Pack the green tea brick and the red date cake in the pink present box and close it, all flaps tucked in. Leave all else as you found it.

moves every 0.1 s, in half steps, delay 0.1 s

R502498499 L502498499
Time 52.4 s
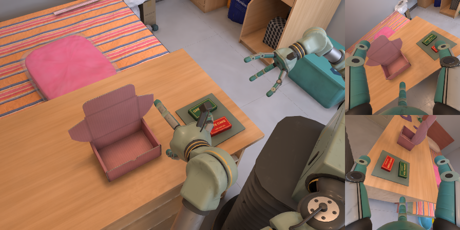C553 R580687441418544464457494590142t500418647i571541647m429541647e687699457 L507651362478552582595493530142t500582647i571459647m429459647e500668266

R502494499 L502494499
R502482499e498482501 L502482499e500484500
R502464499e498466501 L501464497e500468500
R502446499e498448504 L501444497e498450501
R503438498e497444507 L502438496e496444505
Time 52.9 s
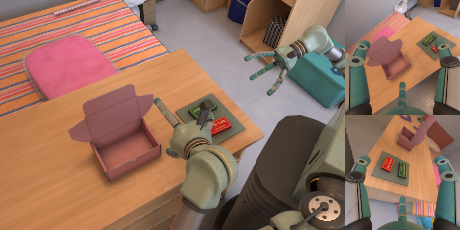C553 R580683441418544464457494590142t500418647i571541647m429541647e687694458 L507648362478552582595493530142t500582647i571459647m429459647e500663266

R502442499e497448507 L502442499e496448505
R502448499e497452502 L502448499e498454504
R501452497e497454499 L502452499e501454502
R501450497e499452498 L502450499e500454500
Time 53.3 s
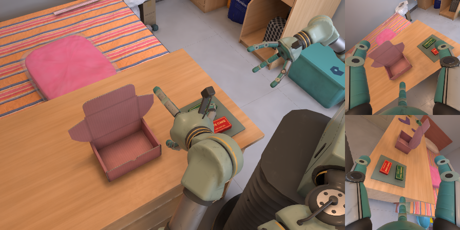C553 R580673441418544464457494590142t500418647i571541647m429541647e687684458 L507638362478552582595493530142t500582647i571459647m429459647e499653267

R501446497e498448501 L503448498e500450500
R502448499e500450500 L503450498e500452500
R502460499e501456494 L502460499e504460495
R502478499 L502476499
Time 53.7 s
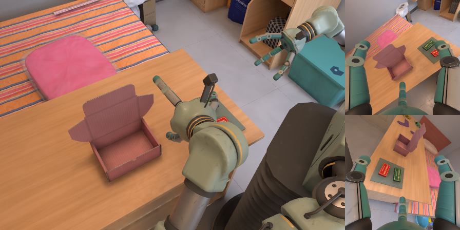C553 R580663441418544464457494590142t500418647i571541647m429541647e687675458 L507629362478552582595493530142t500582647i571459647m429459647e500644266

L501490497
hold
hold
hold
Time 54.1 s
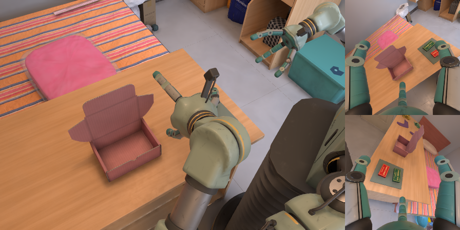C553 R580662441418544464457494590142t500418647i571541647m429541647e687674457 L507627362478552582595493530142t500582647i571459647m429459647e500643266

hold
R503496498
B501505497
B502515491
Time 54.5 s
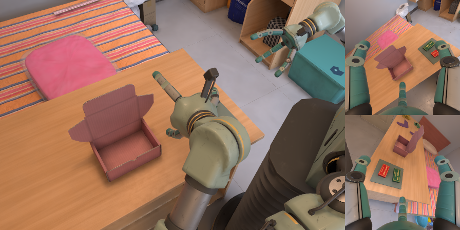C553 R580662441418544464457494590142t500418647i571541647m429541647e687674457 L507627362478552582595493530142t500582647i571459647m429459647e500643266

B504527484
B505538478
B507547472
B508556467
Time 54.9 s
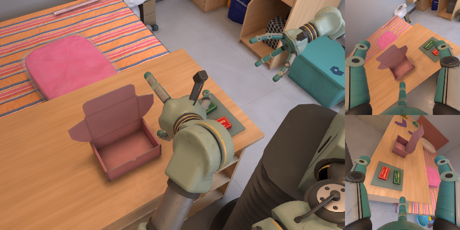C553 R577662435416544468462494592142t500418647i571541647m429541647e685674448 L500627359482552583597493525142t500582647i571459647m429459647e491643263

B510562463
B511566460
B512568459
B511568459
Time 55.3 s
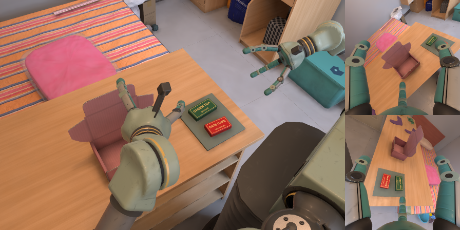C553 R568662418413544478473494596142t500418647i571541647m429541647e676674417 L482627353492552585599493513142t500582647i571459647m429459647e459643259

B510566461
B510561463
B509555467
B507546472
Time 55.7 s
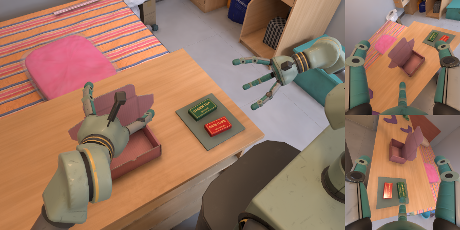C553 R558662405411544488484494598142t500418647i571541647m429541647e666674392 L466627349502552585600493503142t500582647i571459647m429459647e433643259

B505536478
B503525485
B502514492
hold
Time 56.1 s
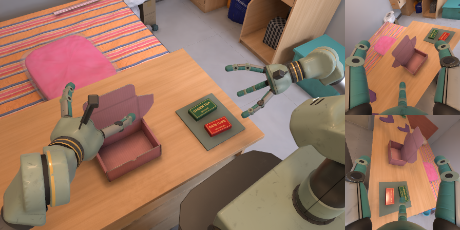C553 R553662400411544492488494599142t500418647i571541647m429541647e661674382 L459627348506552585600493498142t500582647i571459647m429459647e423643260

hold
hold
hold
hold
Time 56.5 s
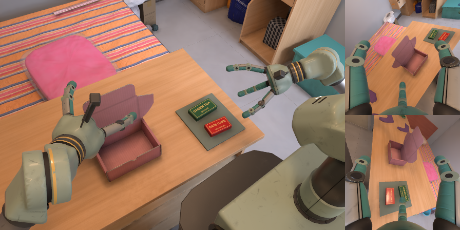C553 R554662401411544492488494599142t500418647i571541647m429541647e660674382 L460627349506552585600493498142t500582647i571459647m429459647e422643260

hold
hold
hold
Rt500501500i499500500m501500500 Lt500499500i499501500m501501500
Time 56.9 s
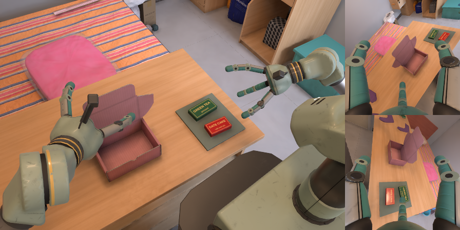C553 R553662400411544492488494599142t500418647i571541647m429541647e660674382 L459627349506552585600493498142t500582647i571459647m429459647e422643260

R502498497496498502500t500509500i492496500m508496500 L502502497499504502500t500491500i492505500m508505500
R501500496489494504500t500512500i490494500m510494500 L501506496496512502500t500488500i490506500m510506500
R499500494480490507500t500511500i491494500m509494500 L500512493490522503500t500489500i490505500m510505500
R499500492470486510500t500508499i491495499m509495499 L500520493486532502500t500492500i491505500m509505500
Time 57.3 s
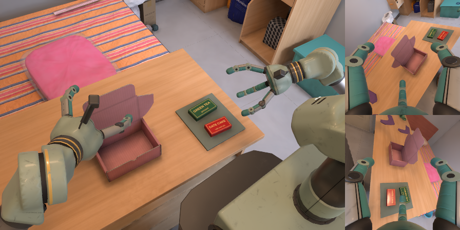C553 R554662400410542487485500599125t500429647i561535647m439535647e660676381 L459628348510555583599494492125t500571647i561465647m439465647e422644259

R500498490457484513500t500506500i491495500m509495500 L503526490485542496500t500494500i490505500m510505500
R501496488447482517500t500505500i491495500m509495500 L503532487484550485500t500495500i490506500m510506500
R501492488433482519500t500506500i490494500m510494500 L501534478484552462500t500495500i491506500m509506500
R500492490421484521500t500507500i490494500m510494500 L498536476482548438500t500493500i490506500m510506500e514560498
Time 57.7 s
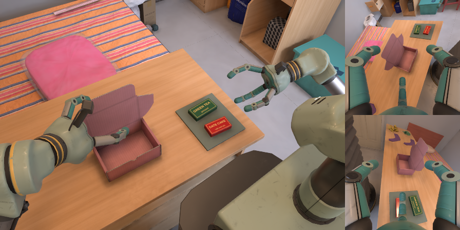C553 R554662398409526467474528592104t500437647i551529647m449529647e655682380 L460634346537560571592483465104t500564647i550471647m450471647e423648256

R500494493413486519500t500508500i496498500m504498500 L495532474479538416500t500492500i490506500m510506500e520576503
R502498494409488516500t500508500i496498500m504498500 L493528477476526406500t500492500i490506500m510506500e525584507
R504500498406488514500t500508500i497498500m503498500 L493520480474518402500t500492500i496502500m504502500
R506504502406488511500t500498500i496498500m504498500 L495518484471512403500t500492500i496502500m504502500
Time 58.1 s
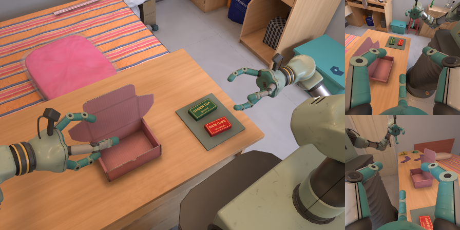C553 R554660397412493454462569561088t500446647i544526647m456526647e648692375 L460639341577535553561434456081t500554647i540477647m460477647e427662256

R506504505406486508500t500507500i485491498m515491498 L493514487468512403500t500491500i497502500m503502500
R507506508407484507500t500503500i499500500m501500500 L489514492467510402500t500490500
R506508509408482505500i502501500m498501500 L485516493467510402500t500495499i490505498m510505498
R503510512409480504500 L482516497467510402500t500498500i499501500m501500500
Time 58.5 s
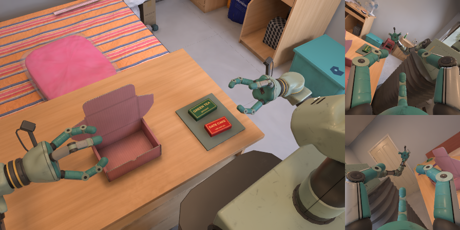C553 R555661398416466458456588516075t500450647i537522646m463522646e644699369 L459641340589498545514407467071t500544647i537479647m463479647e432673257

R503512515408478502500 L478518499467512405500t500499500
R502514517409478501500 L474518501467514405500
R500516520407478500500 L470520503468514403500
R499518522408476498500 L466520505470516401500t500499500
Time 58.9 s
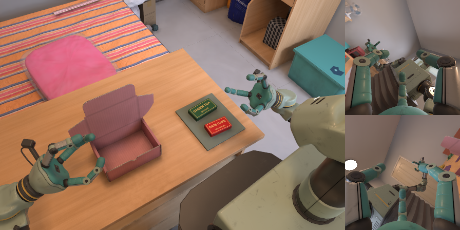C553 R555663402422443476458578453082t500450647i542524647m458524647e641706359 L453643339575450544448415491068t500543647i536480647m464479647e446692257

R495522526407476497500 L461524508470516401500
R494524531408478498500 L456526512468514403500
R490528533407480497500 L449530517468512403500
R487532533407482500500 L445532519467512405500
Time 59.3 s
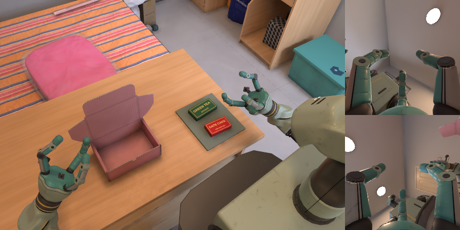C553 R554667408422437500469538413082t500450647i542524647m458524647e642707353 L444647342539423551409461510068t500542647i536480647m464479647e459703253

R483536535406482501500 L439536524466510406500
R479540537405484503500 L435538526464510409500
R474540541405486503500 L434540527461506415500
R468542541406490501500 L435540529461506420500
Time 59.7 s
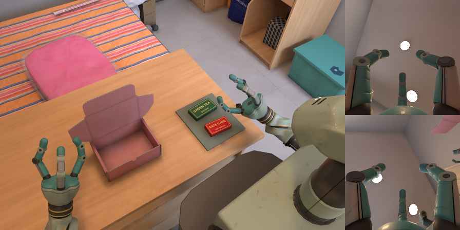C553 R550674415421443524479489403082t500450647i542524647m458524647e644707349 L433654346502424565402513518068t500542647i536480647m463479647e466706249

R466540545409492501500 L438540528459504428500
R462538544412494500500 L441538528460502434500
R459538544413494502500 L443538525458502440500
R457540543414494500500 L446540524457500444500
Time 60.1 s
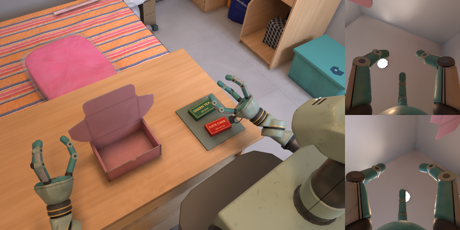C553 R544682424420463547484438423082t500450647i542524647m458524647e644707349 L420662352475447581419557512068t500542647i536480647m463479647e467706243

R457542543414492497500 L447540520454500448500
R458542541416490491500 L449540517453500449500
R462542539419488484500 L452540514453502446500
R471538535426488479500 L459536514453502446500e427438500
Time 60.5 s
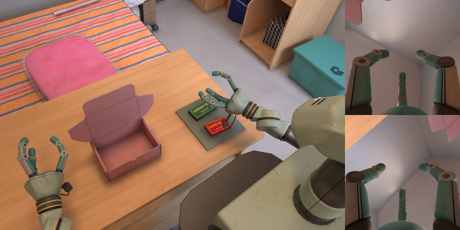C553 R535691432417493555485408465082t500450647i542524647m458525647e642705359 L410671356463482591443582493068t500542647i536480647m463479647e460700240

R485526523449492481500 L473526509466500462500
R496512512 L488510503
hold
hold
